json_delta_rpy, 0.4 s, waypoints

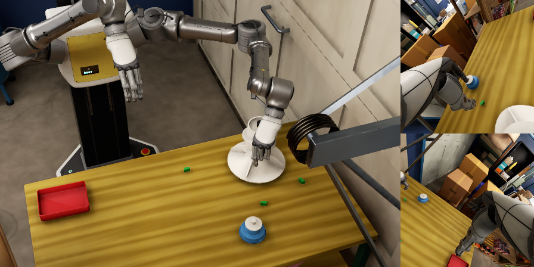R 614 12 528, 0 0 -100, 100 0 0, 104, tips 9 -10 133, 25 112 135, 7 113 135, -11 113 131. L 749 387 216, 2 0 -100, -72 70 -1, 32, tips 13 -17 134, 16 -84 135, 6 -47 80, -11 -43 72. Base. Camera 1828 -244 1544, -66 26 -70, 35 94 1

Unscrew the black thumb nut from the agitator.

{"right": {"position": {"x": -0.1, "y": 0.1, "z": 0.0}, "rotation": {"roll": 0.0, "pitch": -0.1, "yaw": 0.0}}, "left": {"position": {"x": -131.9, "y": 67.4, "z": 30.1}, "rotation": {"roll": -0.1, "pitch": 0.9, "yaw": -21.2}, "thumb": {"thumb_x": -0.1, "thumb_y": -0.2, "thumb_z": 0.0}, "index": {"index_x": -0.2, "index_y": -1.1, "index_z": 0.0}, "middle": {"middle_x": 0.0, "middle_y": -0.1, "middle_z": 0.4}, "ring": {"ring_x": 0.0, "ring_y": 0.0, "ring_z": 0.4}}}
